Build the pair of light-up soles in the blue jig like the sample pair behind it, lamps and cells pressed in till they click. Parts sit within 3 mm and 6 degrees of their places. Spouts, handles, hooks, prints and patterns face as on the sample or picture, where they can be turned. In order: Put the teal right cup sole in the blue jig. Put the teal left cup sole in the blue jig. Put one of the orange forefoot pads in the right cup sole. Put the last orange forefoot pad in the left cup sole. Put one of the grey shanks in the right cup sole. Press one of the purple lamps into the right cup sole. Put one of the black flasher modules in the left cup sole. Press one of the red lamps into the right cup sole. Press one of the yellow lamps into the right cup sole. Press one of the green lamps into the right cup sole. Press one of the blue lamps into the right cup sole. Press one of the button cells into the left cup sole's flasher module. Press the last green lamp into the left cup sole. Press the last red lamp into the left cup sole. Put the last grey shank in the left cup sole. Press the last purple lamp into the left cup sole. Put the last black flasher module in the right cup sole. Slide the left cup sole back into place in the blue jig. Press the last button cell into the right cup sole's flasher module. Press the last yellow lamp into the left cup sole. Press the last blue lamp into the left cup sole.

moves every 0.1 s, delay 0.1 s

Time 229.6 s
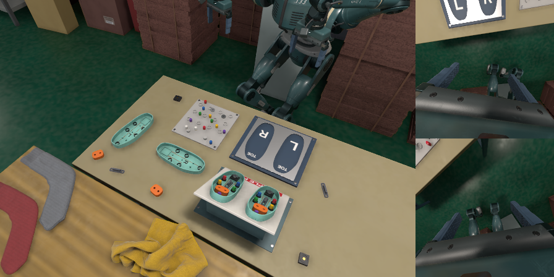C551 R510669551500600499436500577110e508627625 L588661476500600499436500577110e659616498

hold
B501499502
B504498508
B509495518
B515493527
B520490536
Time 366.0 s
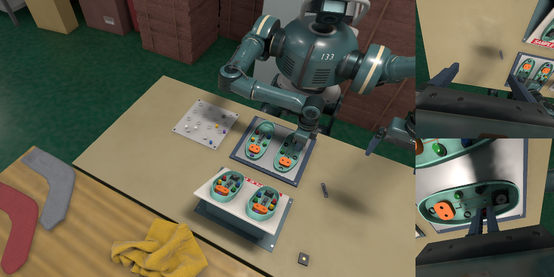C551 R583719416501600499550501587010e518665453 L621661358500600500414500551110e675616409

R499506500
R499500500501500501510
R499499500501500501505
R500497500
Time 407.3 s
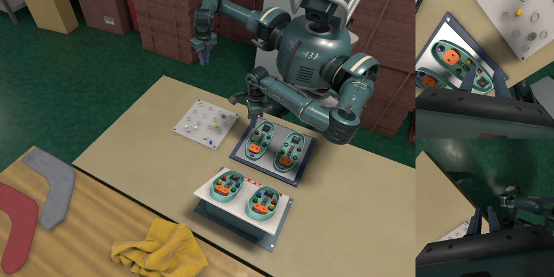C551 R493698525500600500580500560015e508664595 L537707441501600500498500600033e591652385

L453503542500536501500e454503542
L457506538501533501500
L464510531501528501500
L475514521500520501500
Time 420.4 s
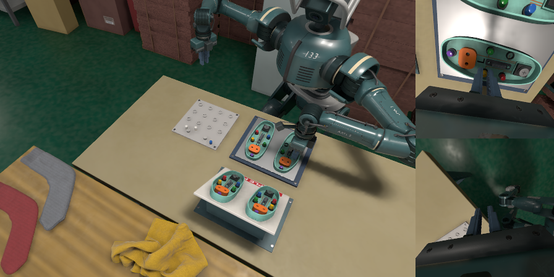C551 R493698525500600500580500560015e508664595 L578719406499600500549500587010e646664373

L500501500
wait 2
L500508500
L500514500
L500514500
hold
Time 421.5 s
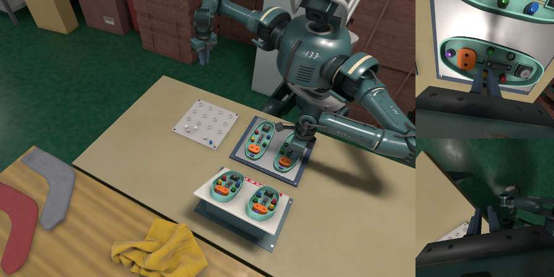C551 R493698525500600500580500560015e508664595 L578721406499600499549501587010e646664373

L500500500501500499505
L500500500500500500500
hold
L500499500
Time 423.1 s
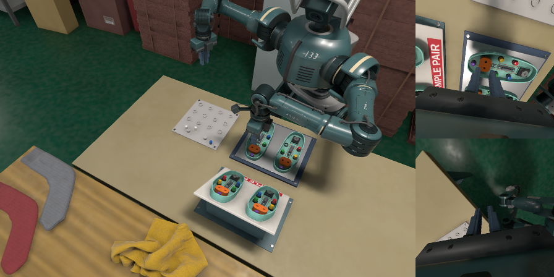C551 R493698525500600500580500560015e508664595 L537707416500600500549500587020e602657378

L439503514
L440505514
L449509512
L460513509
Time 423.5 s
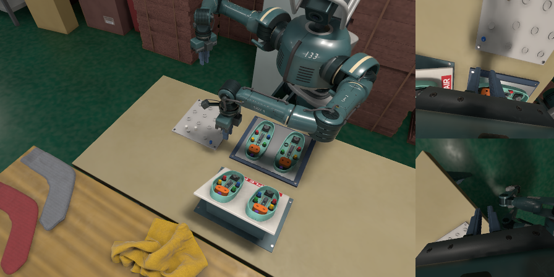C551 R493698525500600500580500560015e508664595 L512708423500600500549500587020e581656392

L476515504
L488515501
L497511499
hold
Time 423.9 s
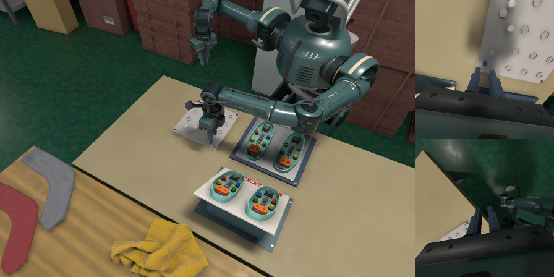C551 R493698525500600500580500560015e508664595 L501713425500600500549500587020e572660400

L500502499
hold
hold
hold
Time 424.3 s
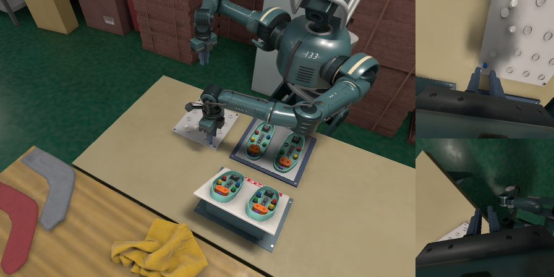C551 R493698525500600500580500560015e508664595 L501715425500600500549500587020e572661400

L500505500
L500511500
L500515499
L500515500
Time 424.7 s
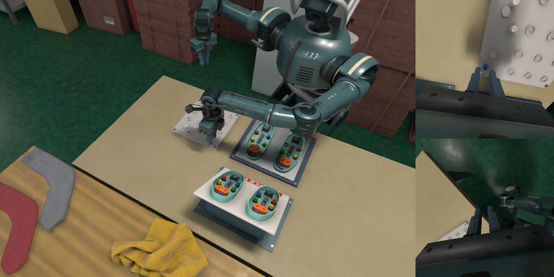C551 R493698525500600500580500560015e508664595 L501718425500600500549501587020e572662400

L500512500
L500508500
hold
hold
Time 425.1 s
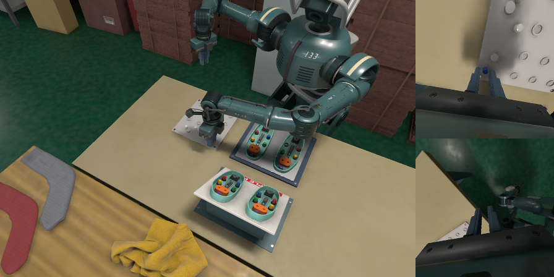C551 R493698525500600500580500560015e508664595 L501722425500600500549501587020e572664400

L500500500500500500480
hold
hold
hold
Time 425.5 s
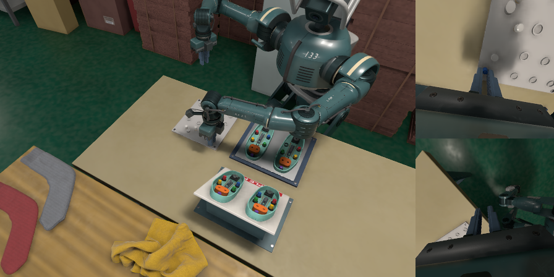C551 R493698525500600500580500560015e508664595 L501722425500600500549501587010e572665400

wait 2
L500493500e499492501
L501485500
L508473500
L519467499
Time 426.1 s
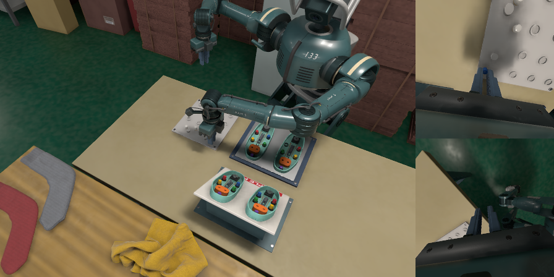C551 R493698525500600500580500560015e508664595 L501719425500600499549501587010e572662400

L537471497
L552482496
L560492496e542495466
L562497496e545495469
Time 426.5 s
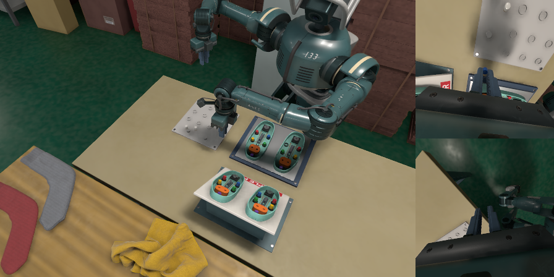C551 R493698525500600500580500560015e508664595 L514708424499600499549501587010e582657391

L563500496
L563501496
L563501496
L562501496
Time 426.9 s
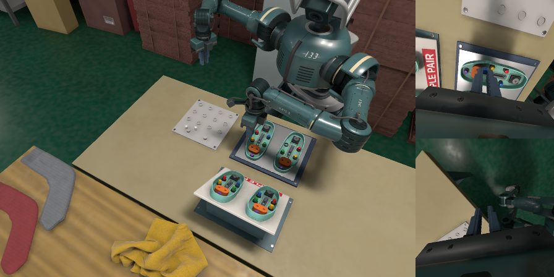C551 R493698525500600500580500560015e508664595 L540707423499600499549501587010e601656379

L561503497
L558507497
L548513497
L536517498
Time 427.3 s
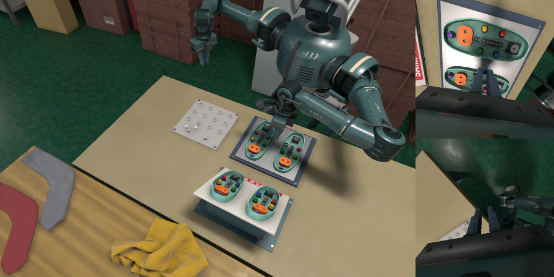C551 R493698525500600500580500560015e508664595 L564708421499600499549501587010e622658373

L520517499e518504500
L508515500e507503500
L501509500500500499500
L500505500
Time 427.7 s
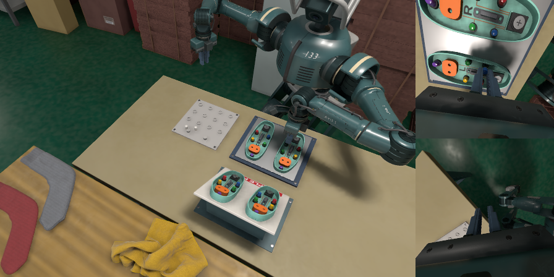C551 R493698525500600500580500560015e508664595 L574715421499600500549501587010e632660372

hold
L500501500
hold
hold
L499503500
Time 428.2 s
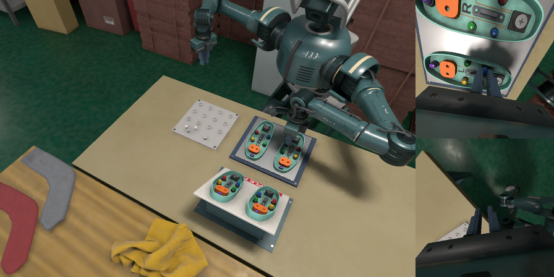C551 R493698525500600500580500560015e508664595 L574716421500600500549500587010e632661372

L499506501
L499507501
L500506501
L500505500
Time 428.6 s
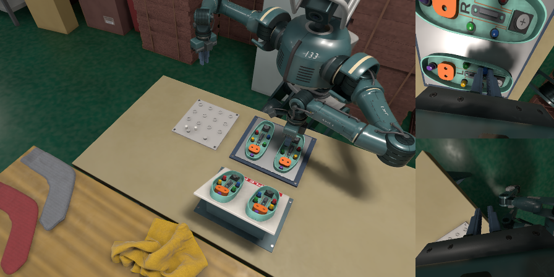C551 R493698525500600500580500560015e508664595 L574718421500600500549500587010e631662372

hold
hold
L499501500
hold
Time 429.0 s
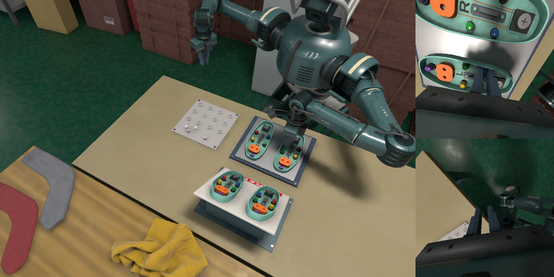C551 R493698525500600500580500560015e508664595 L574719421500600500549500587010e631663372

L500501500
L500502500
L500508500
L500513500
L500514500
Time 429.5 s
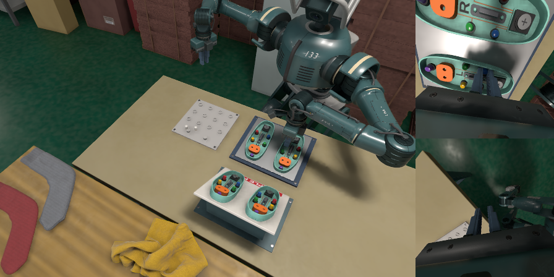C551 R493698525500600500580500560015e508664595 L574720421500600499549501587010e631663372

hold
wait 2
L501505500
L501501500501500499510
L501500500501500499504
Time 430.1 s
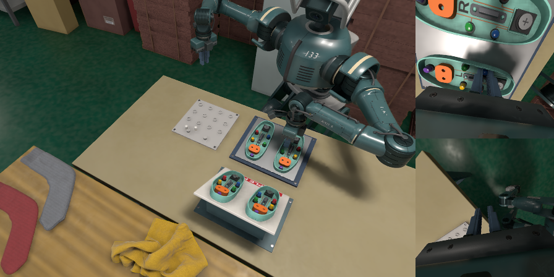C551 R493698525500600500580500560015e508664595 L574721421499600499549501587010e631663372

hold
L500500500500500500500
hold
hold
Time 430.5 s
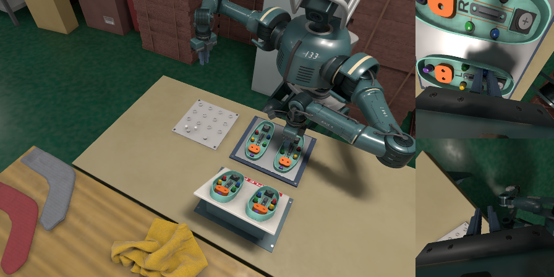C551 R493698525500600500580500560015e508664595 L574721421500600500549500587010e631663372

L500499500
L500493500
L499484500499500501500
L500468500
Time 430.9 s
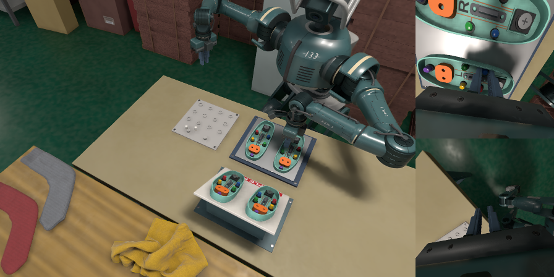C551 R493698525500600500580500560015e508664595 L574719421500600500549500587014e631663372

L500456500500500500516
L500453500
L500458500e499479503
L500468500500500499500
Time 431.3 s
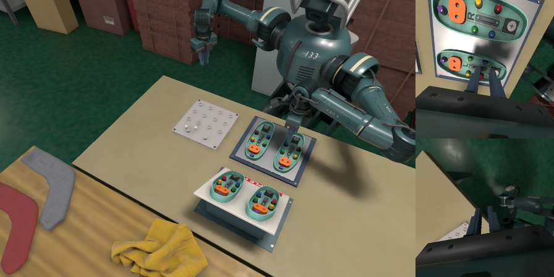C551 R493698525500600500580500560015e508664595 L574704421499600500549501587026e631657372

L500479500
L500489500
L500495500
hold
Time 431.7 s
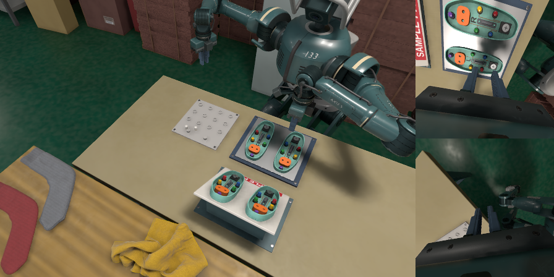C551 R493698525500600500580500560015e508664595 L574693421500600500549500587030e631651373

hold
hold
hold
hold
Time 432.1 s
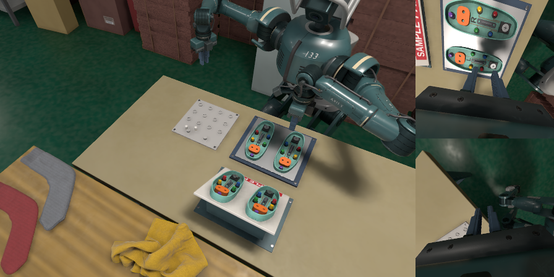C551 R493698525500600500580500560015e508664595 L574693421500600500549500587030e630651373

hold
hold
hold
hold
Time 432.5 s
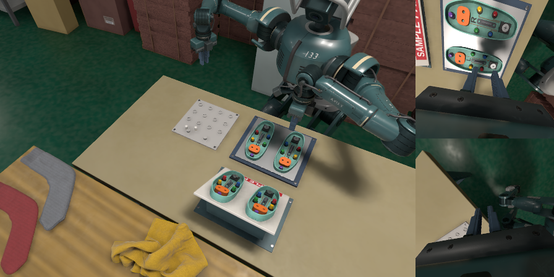C551 R493698525500600500580500560015e508664595 L574693421500600500549500587030e630651373

done
